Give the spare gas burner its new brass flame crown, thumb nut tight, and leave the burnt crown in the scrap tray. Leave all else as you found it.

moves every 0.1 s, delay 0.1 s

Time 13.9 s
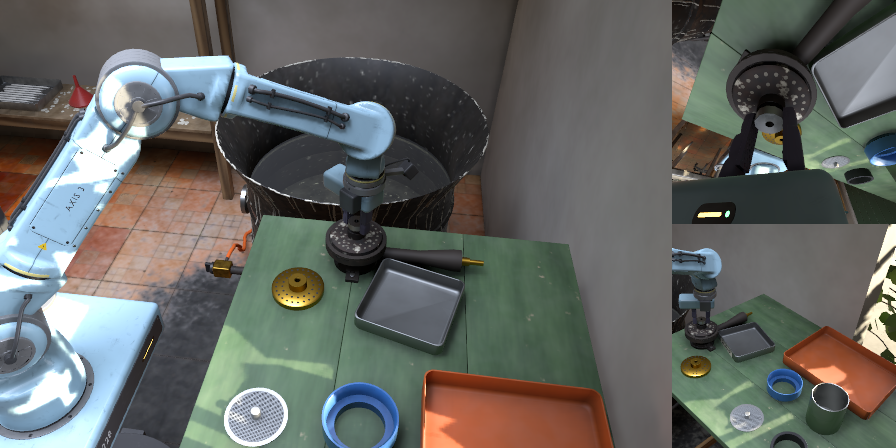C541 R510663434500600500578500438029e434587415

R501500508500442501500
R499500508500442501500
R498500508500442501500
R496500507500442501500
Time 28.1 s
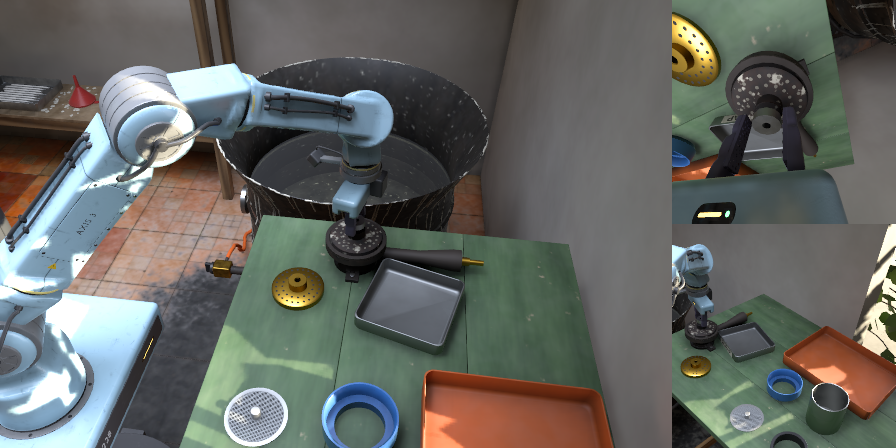C541 R509662440500600500546500589038e441587401

R506500493500556500500
R504500493500556500500
R503500492499556500500
R501500491499556499500
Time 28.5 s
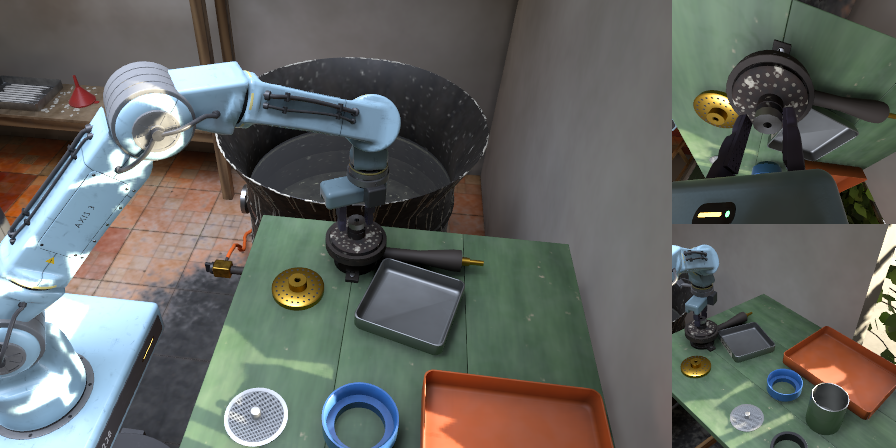C541 R511662437500600500597500524038e440588406

R499500491500557499500e494497506
R497500492500556499500
R496500492500556499500
R493500495500556500500
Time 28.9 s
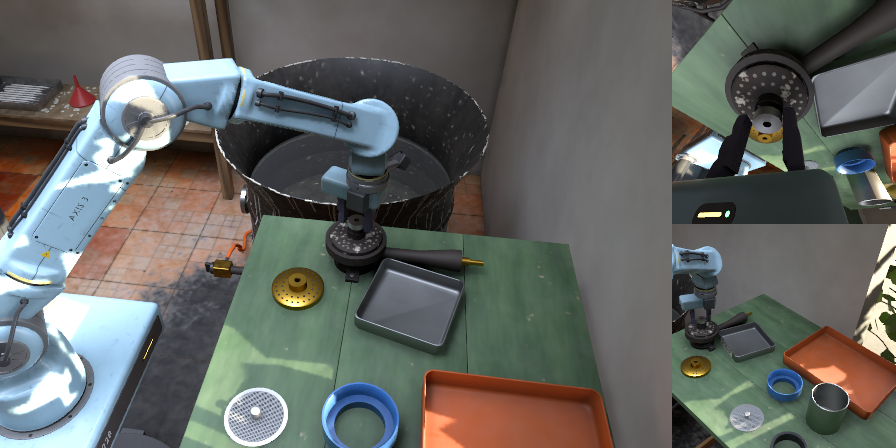C541 R511662434500600500582500442038e437587409

R493500495500554500500
R494500498500540499500
R496500502500523499462
R498500502500510500500
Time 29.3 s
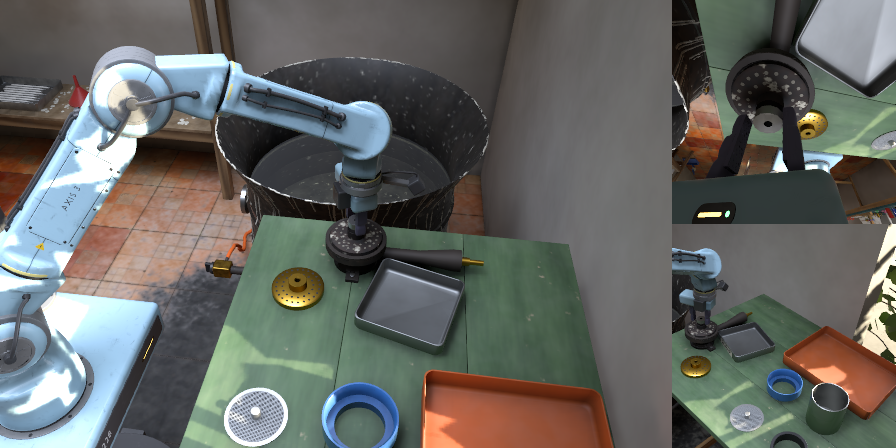C541 R508662432500600500526500404038e433586414

hold
hold
hold
hold
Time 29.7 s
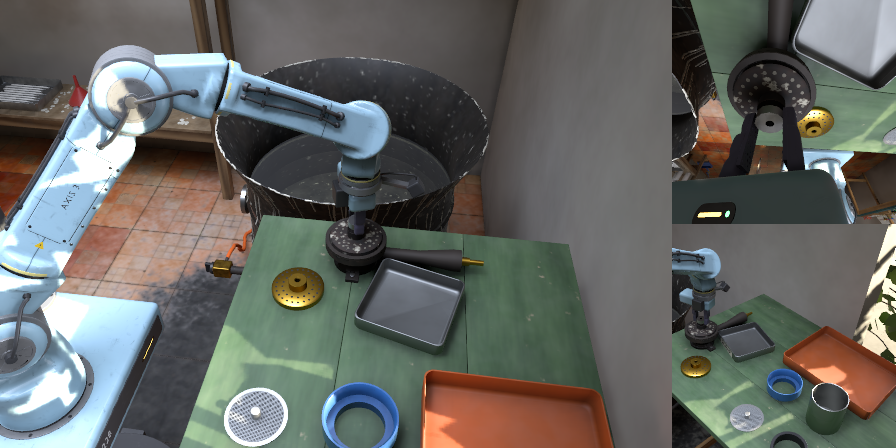C541 R508662433500600500521500402028e432586415

hold
hold
R501500501500482500500
R503500503500464500500
R504500504500452501500
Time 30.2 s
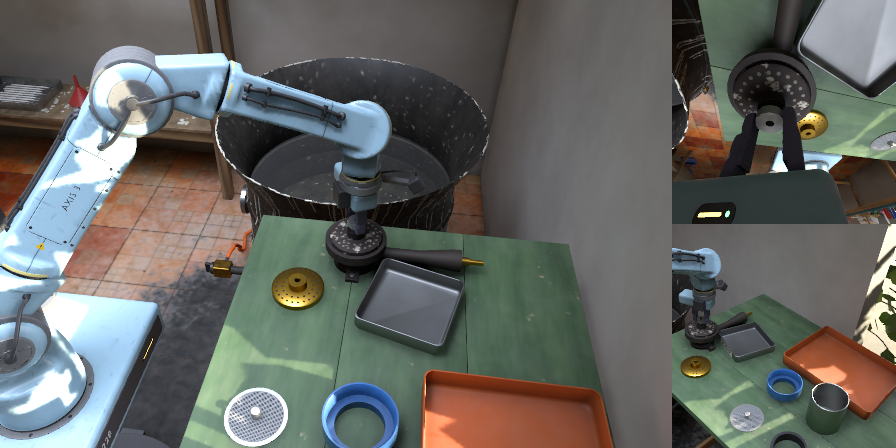C541 R508662433500600500538500408028e433586414

R504500505500446501500
R503501506500444501500
R502501507500443501500
R500501508500443501500
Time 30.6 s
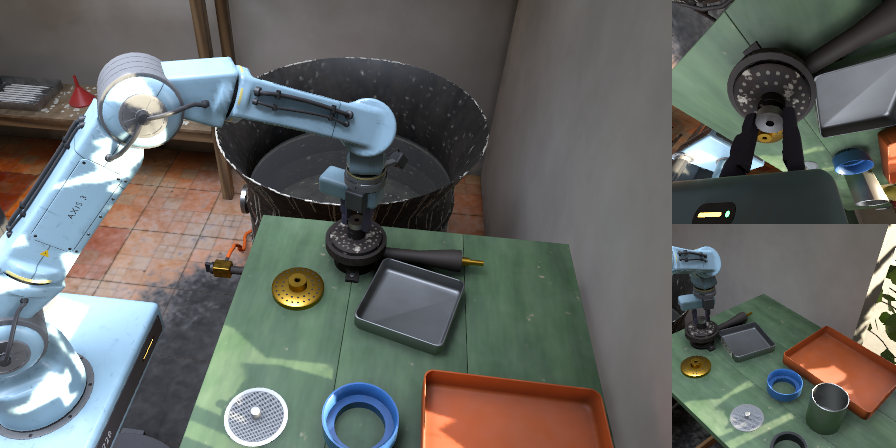C541 R510662435501600500593499463028e436587410

R499501508500444501500
R497501508500444501500e508502487
R496501507500443502500
R494501506500444502500
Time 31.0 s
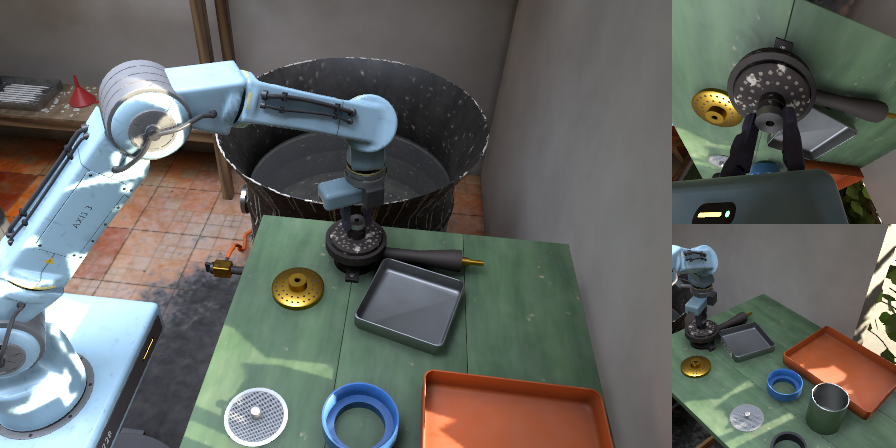C541 R510662437501600500589499545028e439587405

R493501506499443501500
R492501504499444501500
R492501503499443501500
R491501501499444501500
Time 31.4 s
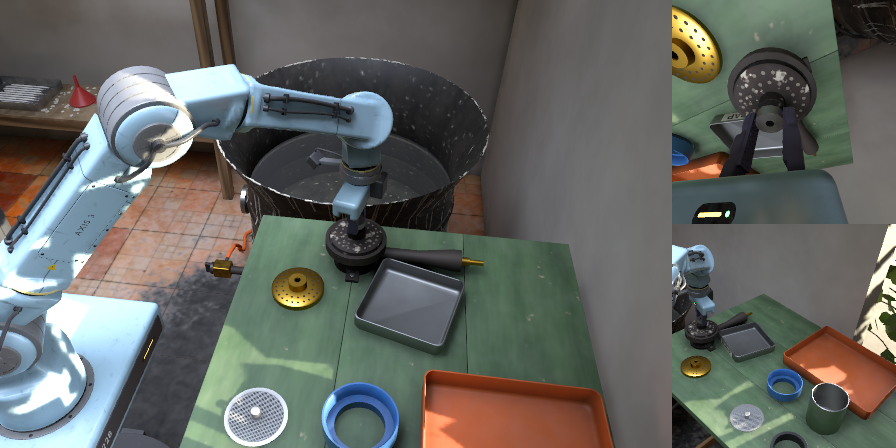C541 R508662439501600500525499597028e441587400

R491500500499444501500
R492500498499445501500
R493500497499446501500
R493500496499446501500
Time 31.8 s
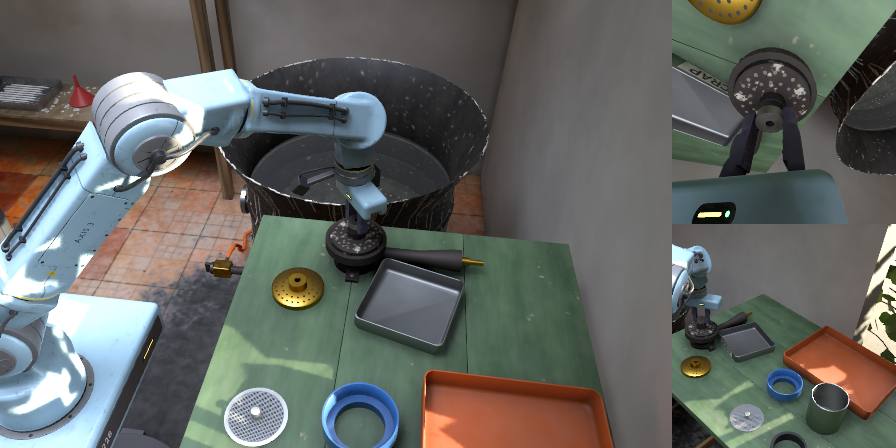C541 R505662439501600500446500584028e441586395

R494500495499446501500
R496500494499446501500e506502483
R497499493500446501500
R498498493500447501500
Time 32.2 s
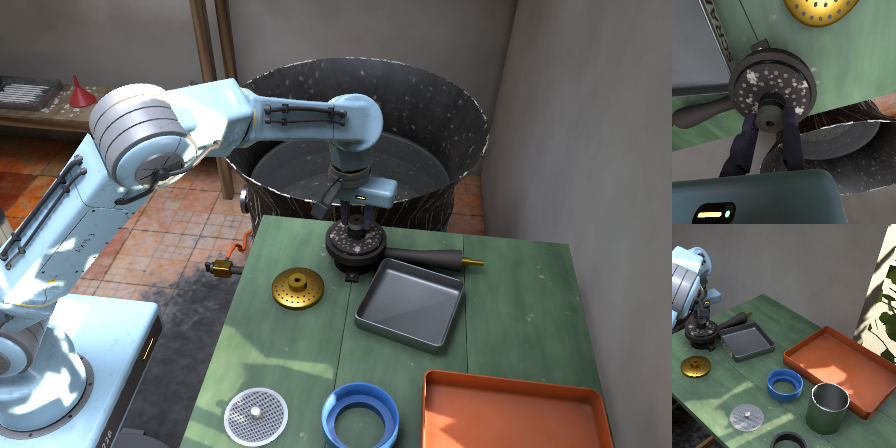C541 R504662437500600500402500519028e443587388

R500498494500448501500
R501497494500448501500
R502496495500448501500
R503496495500449500500
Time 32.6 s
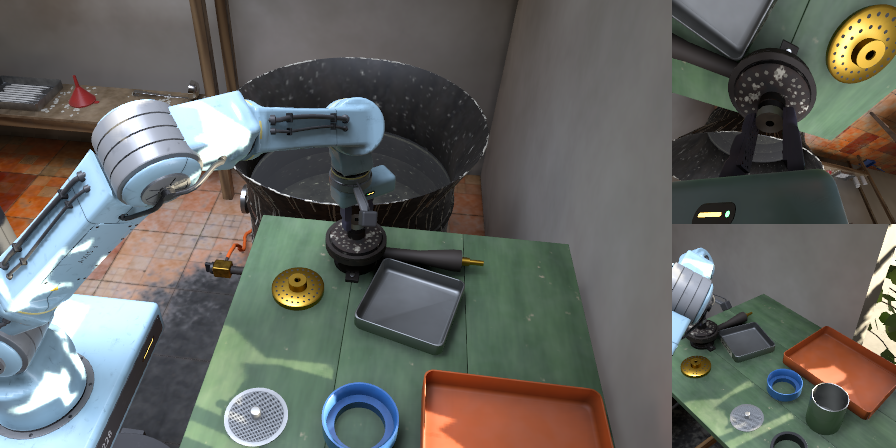C541 R504662434500600500417500444028e445588382

R504496496500449500500
R504496497500452500500
R503496499500462500500
R502497499500474501500
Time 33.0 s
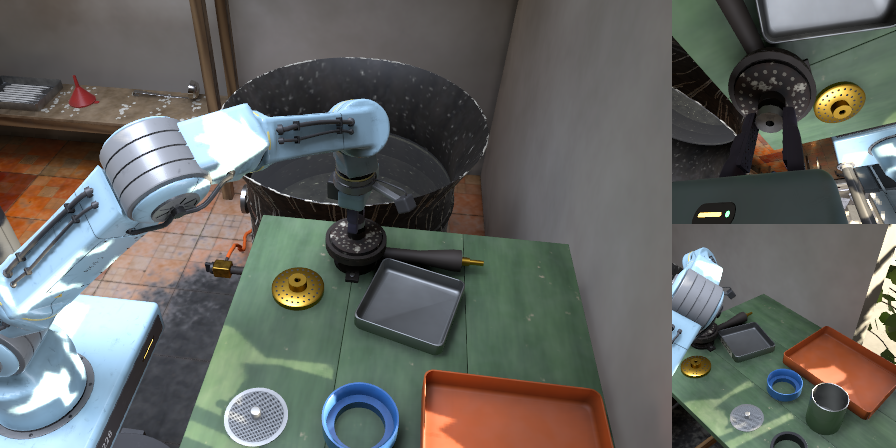C541 R506661432501600500476500403028e448591378

R501501500500487501500
R500501500
hold
hold
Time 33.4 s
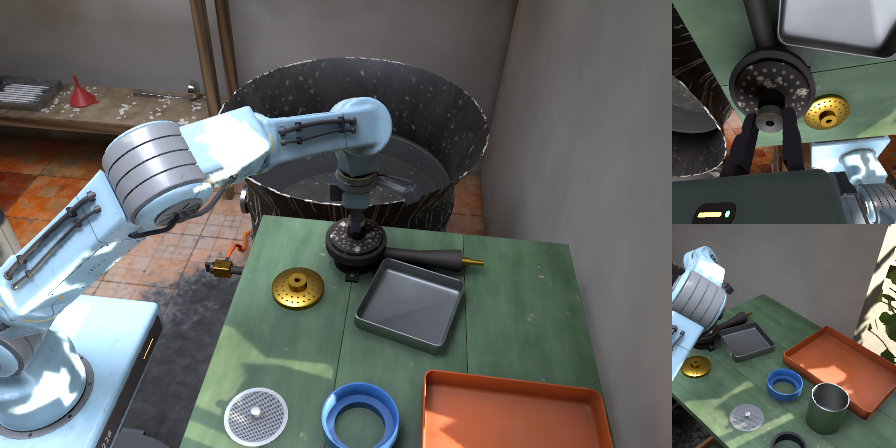C541 R507661432500600500493500400028e449592377

R500493500
R500486500e498498498
R499481499500501500500
R498482495500503500500
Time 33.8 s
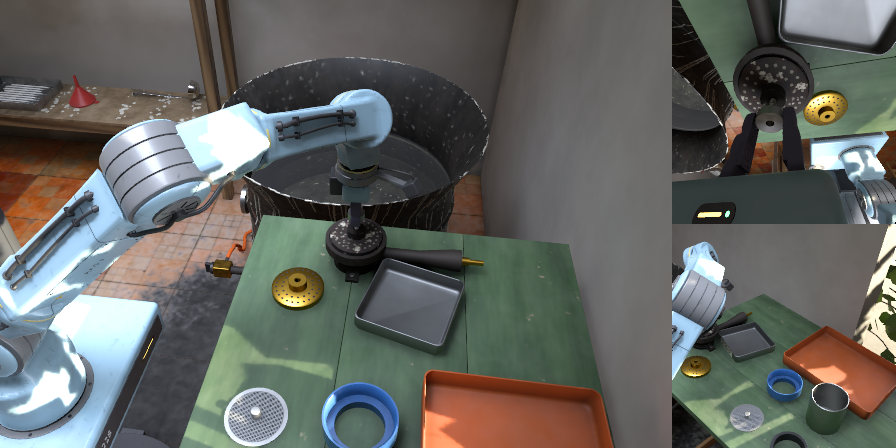C541 R506657432500600500492500400028e448591377

R494488487500504500500
R491494477500505500500
R488499468500506500500
R485501464500507500500
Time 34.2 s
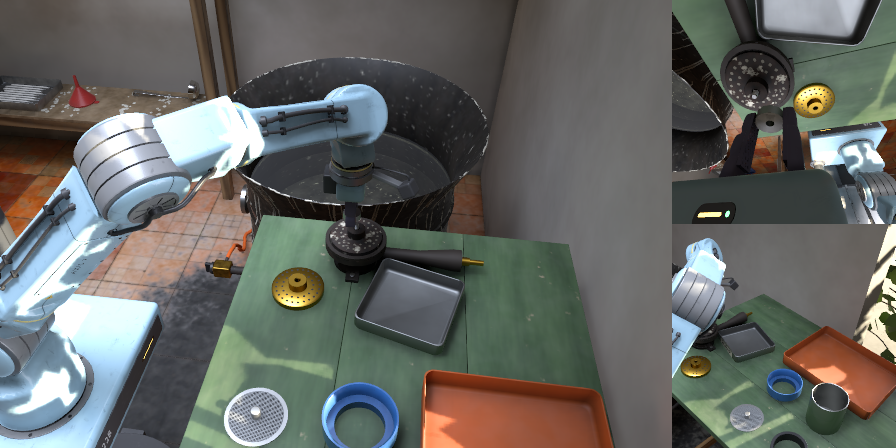C541 R503653423500600500485500401028e442585371

R484503461500507500500
R484504460500508501500
R484504461500508501500
R485507462500508500500
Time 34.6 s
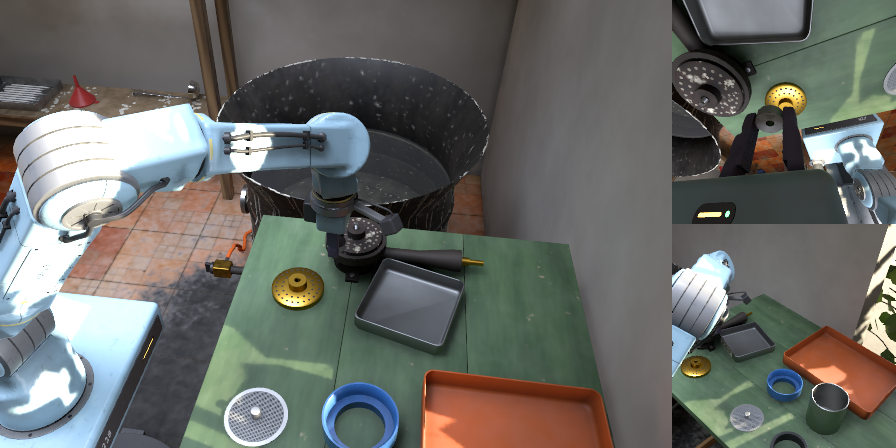C541 R496654406500600500473500404028e432579362

R486516466500508500500
R488526473500509500500
R492537483500510500500
R495544491500509500500
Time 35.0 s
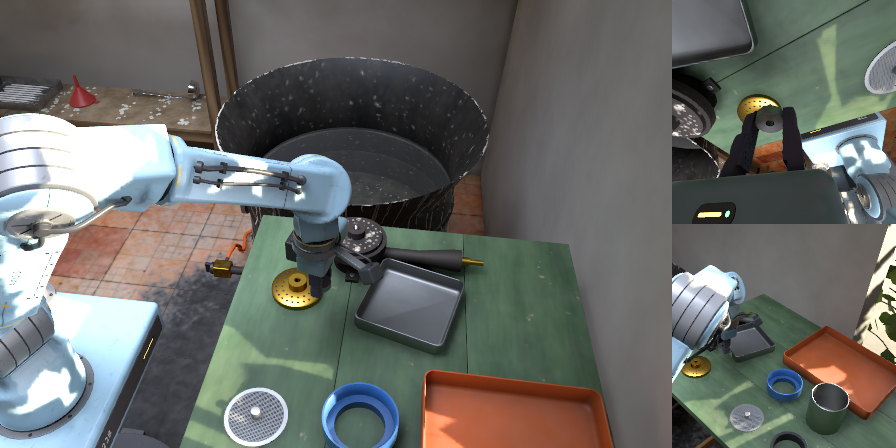C541 R491663395500600500462500407028e427577357

R498542498500507500500e518514494
R499533500500506500500
R499523500
R499516501
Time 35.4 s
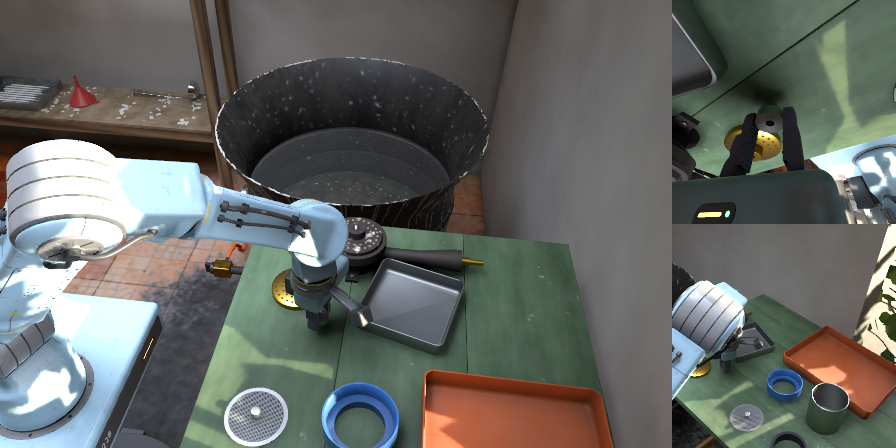C541 R490679393500600500453500412028e434582355

R500509500
R500505500500501500500
R500502500
hold
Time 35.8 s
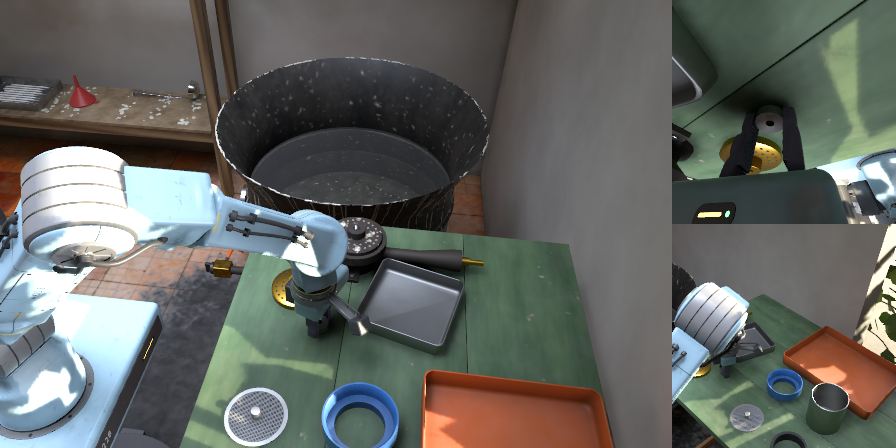C541 R490683393500600500452500412028e436584355

hold
R500501500500499500516
hold
R500500500500500500500
hold
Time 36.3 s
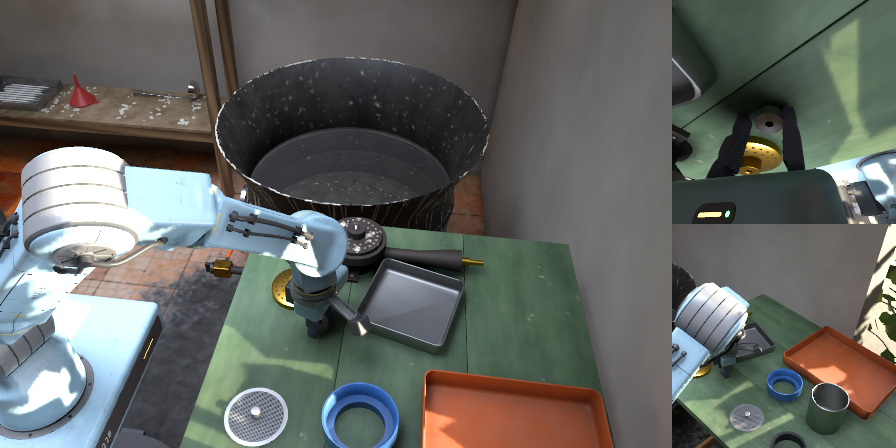C541 R490683393500600500452500412043e437584355

hold
hold
R500495499
R499486497
R499473497
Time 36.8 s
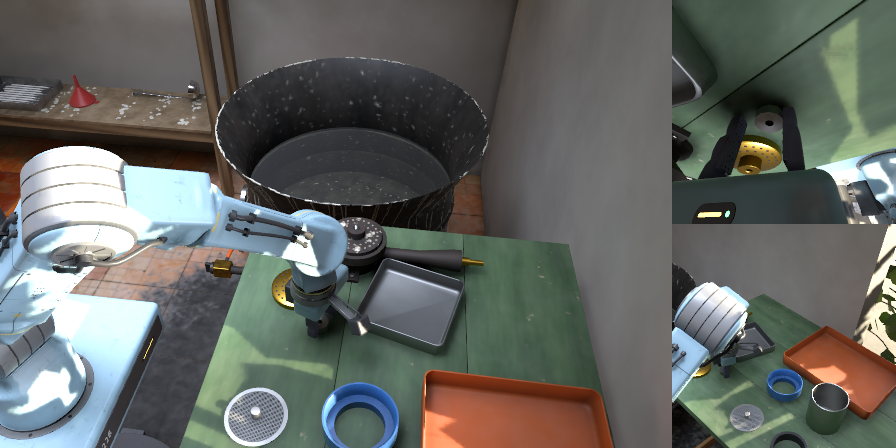C541 R490683393500600500452500412044e436584355

R499461498
R501455503
R504455510
R509463522
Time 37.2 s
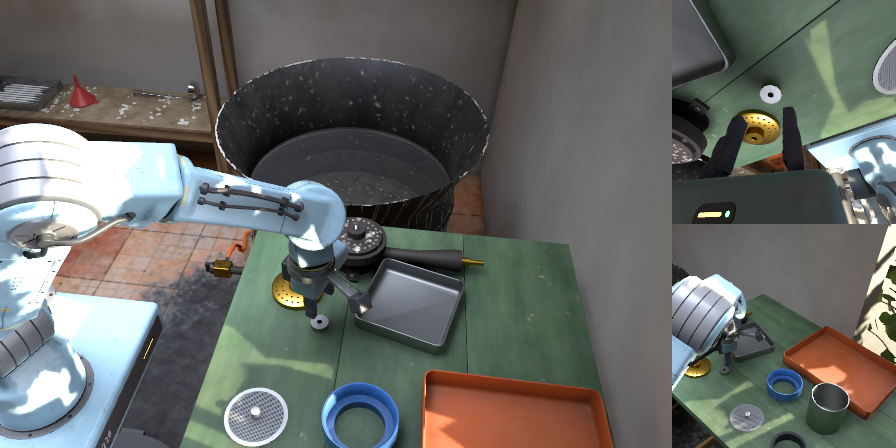C541 R490667393500600500452500412044e428578356

R513476535
R517489544
R519498549
R519501550
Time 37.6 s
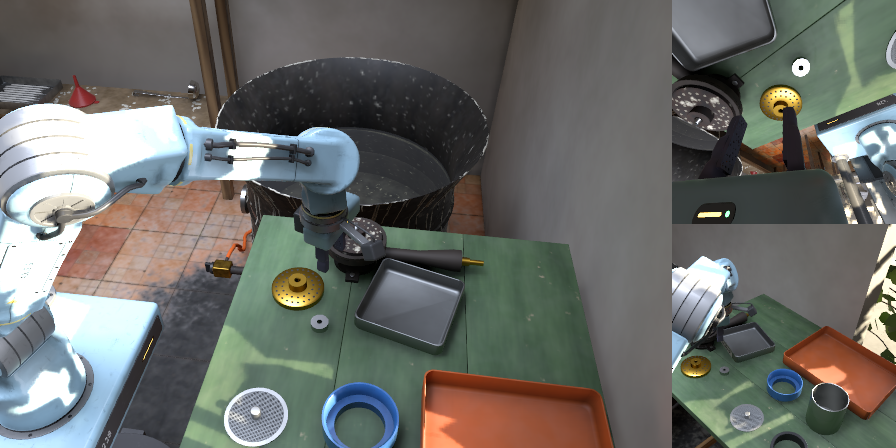C541 R496655409500600500452500412044e434580366

R519502549
R515507541
R511516529
R507521517500500499500
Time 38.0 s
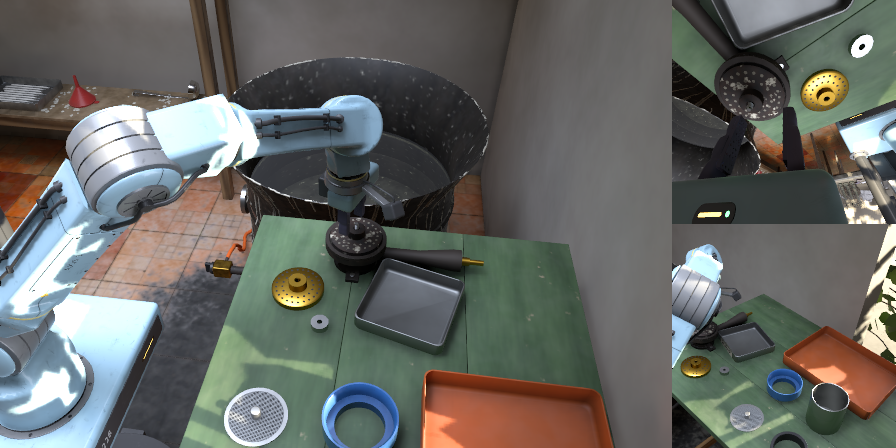C541 R503657427499600500452500412044e443586375

R503523508
R500518503
R501511502
R501505502
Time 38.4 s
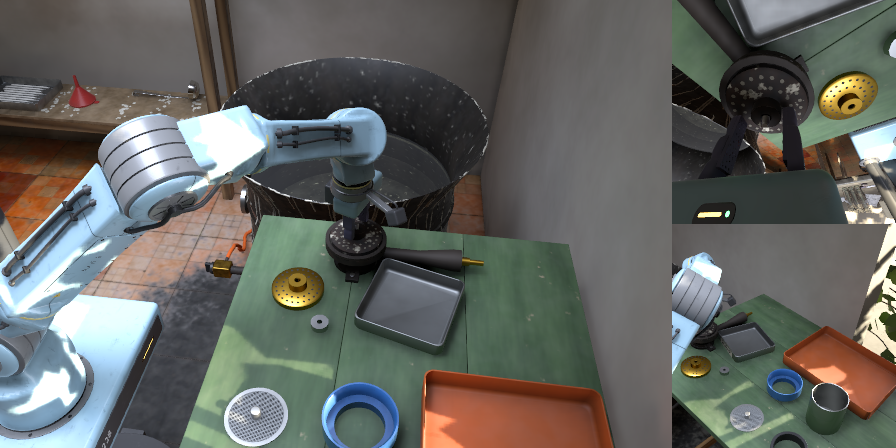C541 R505666432500600500452500412044e448591378

hold
hold
R501500500500500500460
R500500500500500500460
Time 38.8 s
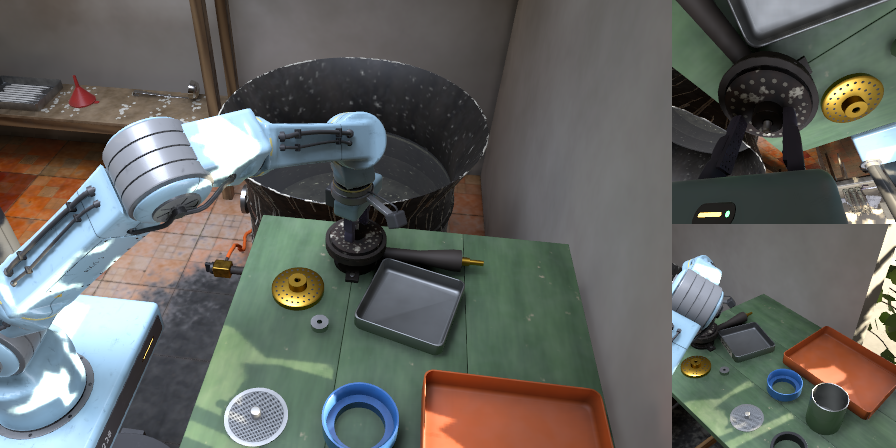C541 R505667432500600500452500412044e448591379

R500500500500500500460
R500500500500500500467
hold
hold
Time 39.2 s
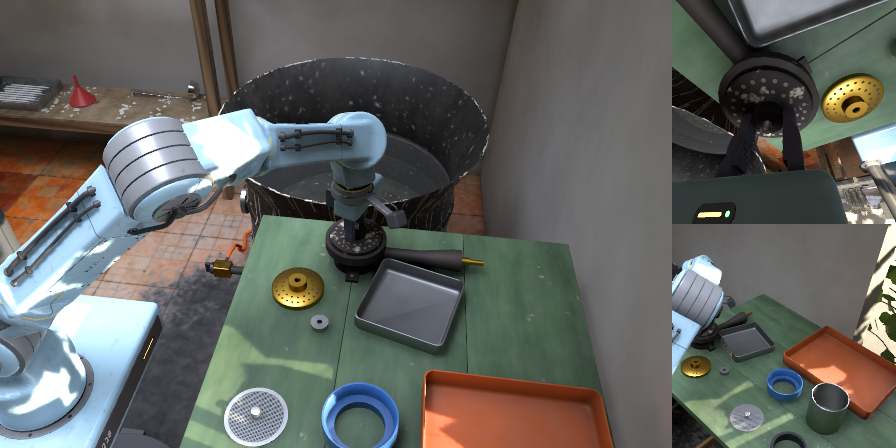C541 R505667432500600500452500412031e449591379

hold
hold
R500490500e499499497
R500480500
R500472500
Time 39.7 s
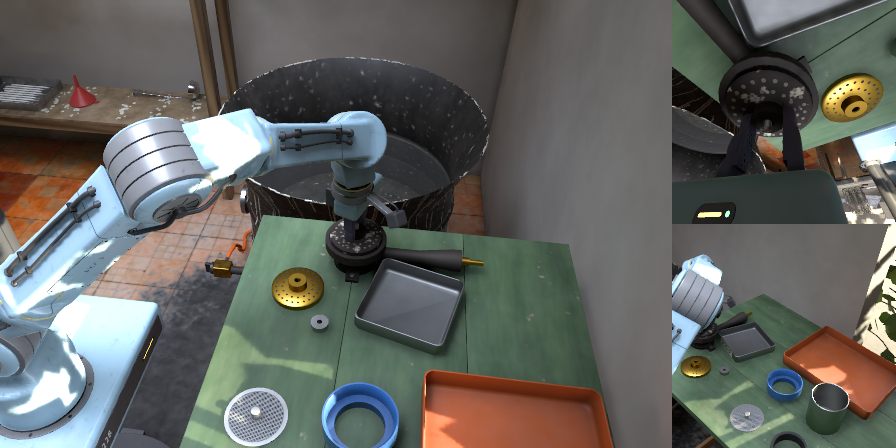C541 R505666432500600500452500412031e448591378

R501471499
R505473493
R511480486
R520492475
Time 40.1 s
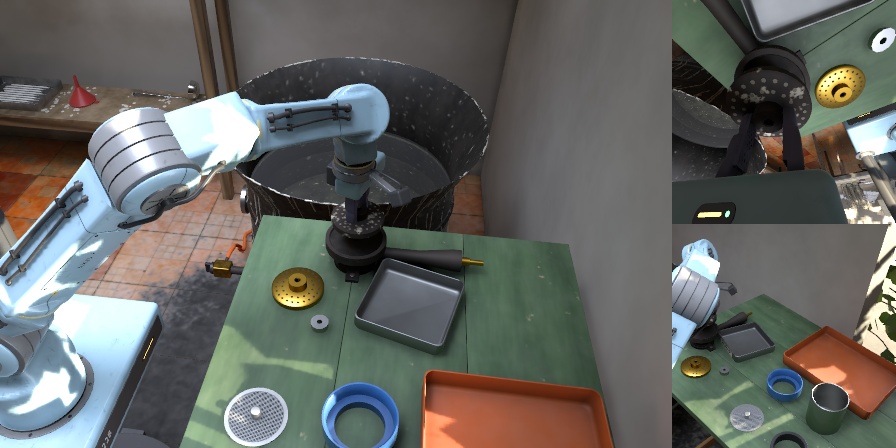C541 R506654431500600500452500412031e445588378

R526503465
R530509459
R531512458
R530519461
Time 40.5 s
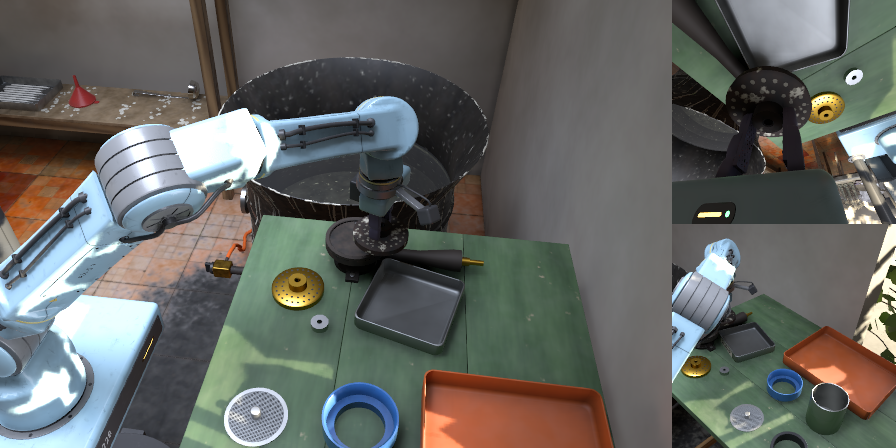C541 R518654415500600500452500412031e450593372

R525526467
R516528479
R507525490
R502516498
